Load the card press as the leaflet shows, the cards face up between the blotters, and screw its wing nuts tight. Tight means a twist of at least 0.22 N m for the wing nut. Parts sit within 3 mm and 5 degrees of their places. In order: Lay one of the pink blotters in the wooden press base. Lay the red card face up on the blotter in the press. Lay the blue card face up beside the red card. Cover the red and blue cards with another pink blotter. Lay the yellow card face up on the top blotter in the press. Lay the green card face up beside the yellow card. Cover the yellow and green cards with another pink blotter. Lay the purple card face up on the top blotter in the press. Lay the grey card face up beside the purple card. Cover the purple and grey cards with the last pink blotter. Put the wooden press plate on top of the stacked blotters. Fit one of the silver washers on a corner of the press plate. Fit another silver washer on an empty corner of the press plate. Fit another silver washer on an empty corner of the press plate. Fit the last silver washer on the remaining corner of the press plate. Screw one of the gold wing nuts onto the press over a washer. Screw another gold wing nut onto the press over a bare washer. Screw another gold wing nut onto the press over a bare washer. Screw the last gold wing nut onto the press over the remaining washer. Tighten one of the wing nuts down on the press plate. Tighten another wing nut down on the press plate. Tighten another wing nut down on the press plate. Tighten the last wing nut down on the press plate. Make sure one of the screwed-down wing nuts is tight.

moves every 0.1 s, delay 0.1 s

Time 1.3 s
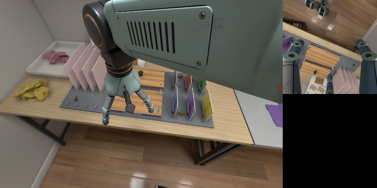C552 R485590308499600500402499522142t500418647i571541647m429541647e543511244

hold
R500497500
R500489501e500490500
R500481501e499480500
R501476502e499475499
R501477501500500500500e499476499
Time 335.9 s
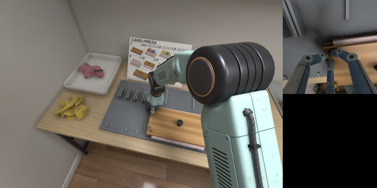C552 R516667352500600500553500415011t500488645i515502645m490508645e536543293

Rt502510495i480498491
Rt502510495
Rt502510495i479499491
Rt502510495
R500500500500500500500t502508496i484496493m507493496
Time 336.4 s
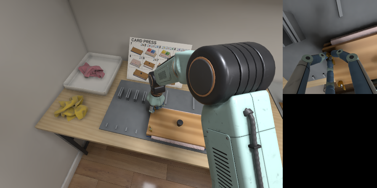C552 R516667352500600501549500413010t500488645i515504645m489507645e536542293

R500501499t501503499i494499498m503497499
R500503498t500499500i501500500m500501500
Rt500497500i503501500m498502500
R500503499t500495500i504503500m496503500
R500503499499500499500t500482500i513511500m485509500
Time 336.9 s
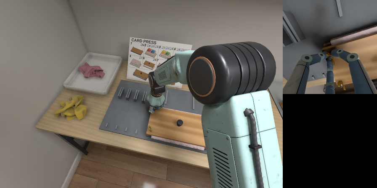C552 R516667352500600501549501413014t500486645i517503645m488508645e536542293

Rt500471500i527520500m470517500
Rt500461500i534525499m463521499
Rt500463498i531523498m466519498
Rt500489500i522517497m474514497
R500502500t500504501i512510497m483509498
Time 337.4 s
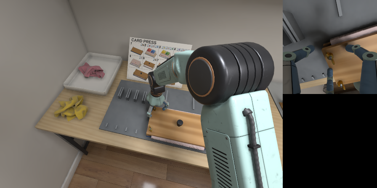C552 R516667351501600500549499413104t500442644i554532644m450530643e535543293

Rt500510502i493496502m492504499
Ri486490503m502498502
R500499500i486490504m513492504
R500498500i487491503m515491504
R500493500i489492501m512493502
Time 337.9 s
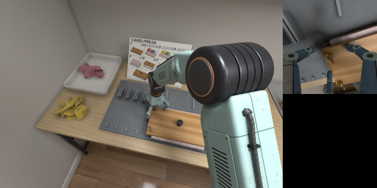C552 R516666351501600500549499413089t500451646i545526646m451528646e535542293

R502487499i491494500m510495501
R511481493499501500500i499499500m504498500
R522479486498503499500i502502500
R534483479497504498500i504503500
R544490473496504498500
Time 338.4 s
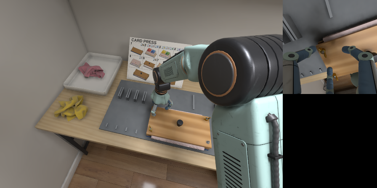C552 R523658347502600498547498412079t500451646i540523647m459524646e539537289

R550496470495505498500
R553499468494505497500
R553501467494505497500
R553502467495505497500
R552503468495505497500
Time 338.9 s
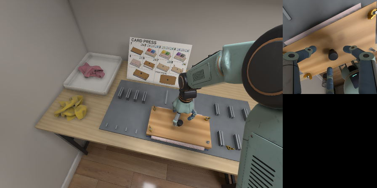C552 R551657330505599489538488408080t500451646i542524647m459524646e550529281

R552503468494505497500
R552503468494505498500
R553503468494505498500
R552504468494505498500
R552505468494505498500
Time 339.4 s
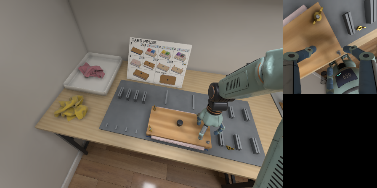C552 R580658313507598479529478407080t500451646i542524647m459524646e563526277

R551508469495505498500
R552512469495505498500
R550515470496503498500
R545515474497502499500
R534512479498501499500
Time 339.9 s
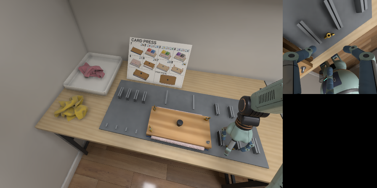C552 R607664296506595471521470407080t500451646i542524647m459524646e578530276

R523508486
R512504493
hold
hold
hold
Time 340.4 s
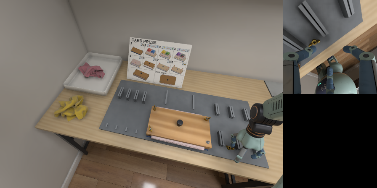C552 R616667291507595470520469407080t500451646i542524647m459524646e585532275

R500507500
R501513499
R501513499
R501511500
hold
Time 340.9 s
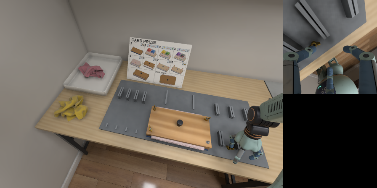C552 R616672290507595469520469407080t500451646i542524647m459524646e587536278

R500502500
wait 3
R500501500
R500502500
R500503500
R500504500
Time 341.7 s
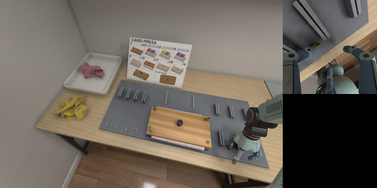C552 R616673290507595469520469407080t500451646i542524647m459524646e587537279

R500504500
R500504500
R500500499
R500499499t500499501
Rt500499501
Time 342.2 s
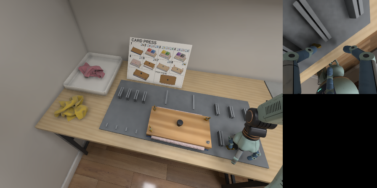C552 R616674290507595470520469407080t500452646i542524647m459524646e588537279

hold
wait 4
R500501499
R500501497
R500501495t500500499
R501501492
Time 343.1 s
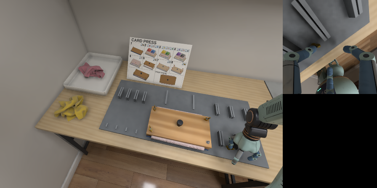C552 R616674290507595470520469407080t500451647i542524647m459524646e588537278

R501501491
R501501494
R500500496
Rt500500501
hold
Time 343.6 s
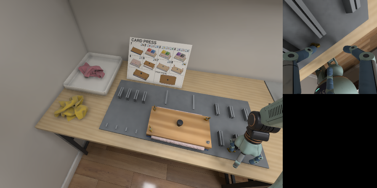C552 R617674287507595470520469407080t500452646i542524647m459524646e588536277

hold
R500497500t500511500i491495500m509495500
R500493500500498500500t500512500i490494500m510494500
R500490501501489500500t500512500i490494500m510494500
R499489502502478501500t500512500i489494500m510494500
R498491503503465502500t500511500i489494500m510494500
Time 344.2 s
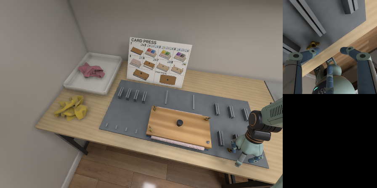C552 R617671287510595472531470410056t500465647i532519647m468518647e585532275

R498496504503454502500t500504499i495497499m505498499
R498498504504448503500t500503500i497498500m503498500
R498498504504447504500t500504499i495497499m505498499
R499499503502450504500t500510497i489494496m510494496
R499500504501452504500t500502499i497498499m502499499
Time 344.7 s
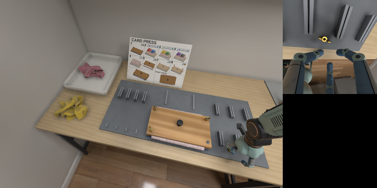C552 R616669289521597491588477458038t500474646i524514646m476514646e582527270

R500500503501461504500t500497501i502501501m498501501
R500499503501470503500t500495502
R500499502500475502500
R500500502499477502500
R500500502499477502500
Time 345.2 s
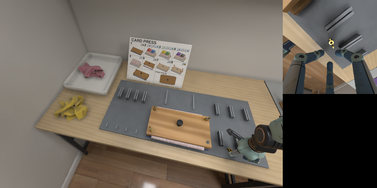C552 R616668292517598506596482524035t500474646i522513646m478513646e583525267

R500500502499474502500
R500500502499471502500
R499500503498470502500
R499499504498467503500
R500499505497458503500
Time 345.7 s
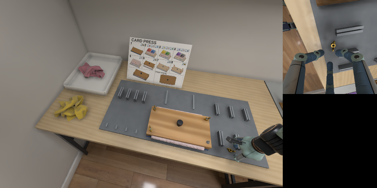C552 R615668293508599510569487572035t500474646i522513646m478513646e585526265

R500499505496450502500
R500499506495445501500
R499499506495445500500
R499500506496448499500
R499499507496454499500
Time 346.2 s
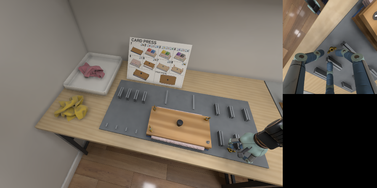C552 R615668296499600504482496598035t500474646i522513646m478513646e587528267

R499499507497465499500
R499499505498478499500
R500500503500490499500
R500500501500497499500
hold
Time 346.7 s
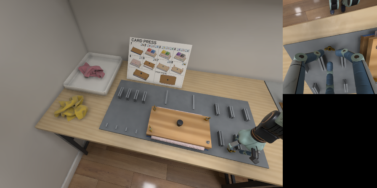C552 R614667298500600500439500580035t500474646i522513646m478513646e586528269

hold
R500505500
R500511500500499501500
R500517500
R500520500500499500500
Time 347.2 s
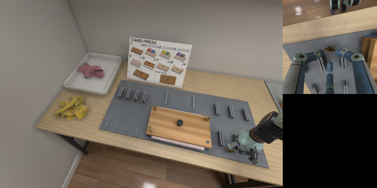C552 R614670298500600500439500579035t500474646i522513646m478513646e587530270

R500520500
R500516500
R500512499
R500508499
R500503500
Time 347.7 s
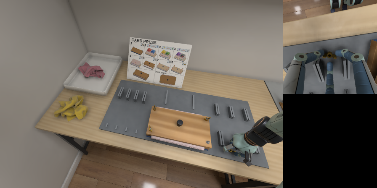C552 R614679298500600500438500578035t500474646i522513646m478513646e591536276

hold
hold
Rt500505500i496498500m503498500
hold
Rt500505500i496498500m503498500
Rt500505500i496498500m503498500
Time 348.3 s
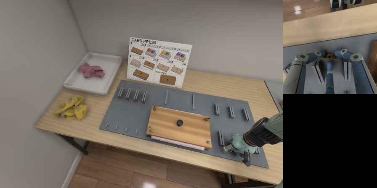C552 R614680298500600500438500578029t500478646i519511646m480512646e592536276

Rt500505500i496498500m503498500
Rt500505500i496497500m503498500
Rt500505500i496497500m504498500
Rt500505500i496497500
Rt500505500i496498500m504498500
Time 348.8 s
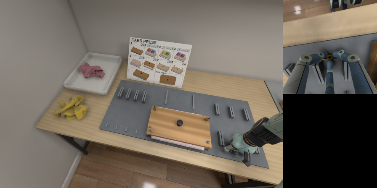C552 R614680298500600500438500578016t500486647i514508647m484509646e592536276

Rt500499500i495498500m499500500
Rt500502499i497499499m502498499
Rt500506497i493496496m507496497
R500501500m508496496
Rt500505498i496497497m507497497
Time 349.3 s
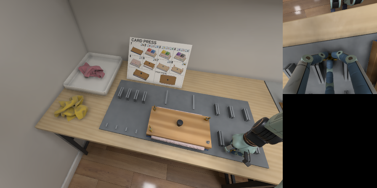C552 R614680298500600500438500578013t500487647i511507647m485508647e592536276

hold
Ri495497497
Ri494497497
R500499500m506496497
R500496500
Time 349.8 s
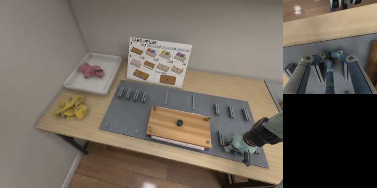C552 R614680298500600500438500578013t500488647i512506646m486509646e591536276

R499491500500498500500
R496484501500492500500t500505498i493497497
R491478502500484500500m507496497
R483477504500470500500t500505497
R476479505500457500500i493496496m507495496
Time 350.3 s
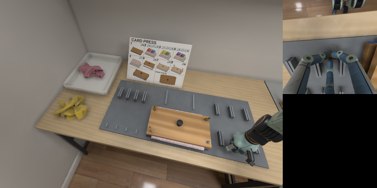C552 R612673298500600500429500570012t500488647i512507646m485509646e587532273

R471481506500448501500t500506497m508495496
R470482506500445501500
R469483506500444500500
R468483506500444500500
R468483507500447501500
